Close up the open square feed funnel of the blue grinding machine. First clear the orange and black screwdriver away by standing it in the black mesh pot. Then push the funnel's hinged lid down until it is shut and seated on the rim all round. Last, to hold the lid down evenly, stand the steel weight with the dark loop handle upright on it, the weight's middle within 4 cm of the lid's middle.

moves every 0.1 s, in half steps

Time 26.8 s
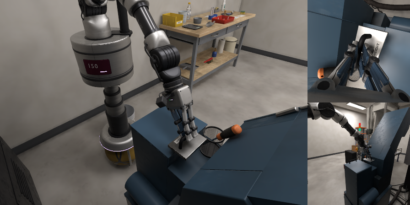C537 R524609359530585455443553563011e469508441

R447490597500498500500
R457500602500496500500
R464512605502494501500
R472520598502494501500
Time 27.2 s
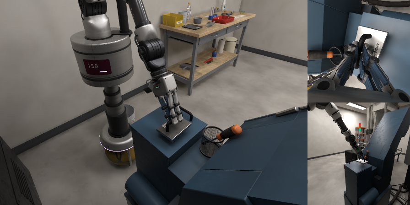C537 R515611379531585456441553561011e466492447

R477528578
R484532556500496500500
R492528531
R498524515502498499517
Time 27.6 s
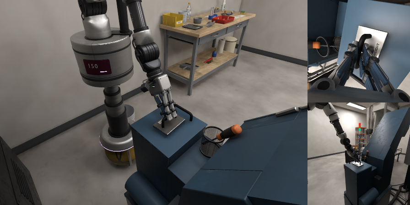C537 R512618389532585457440553560011e468491449

R501512504
hold
R497502503501500502500
hold
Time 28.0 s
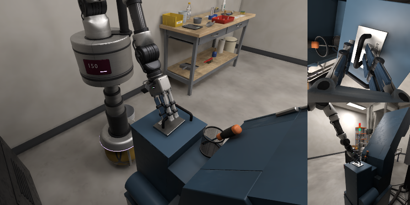C537 R512618389532585457440553560028e468492448

hold
hold
hold
R500502500
hold
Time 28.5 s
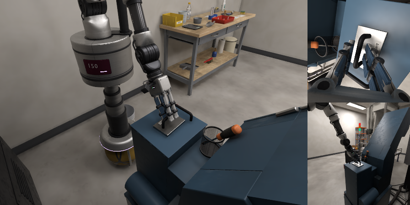C537 R512619390532585457440553560028e468492448

hold
R492476510500500500522
R483452523500500500540
R477426531500500500540
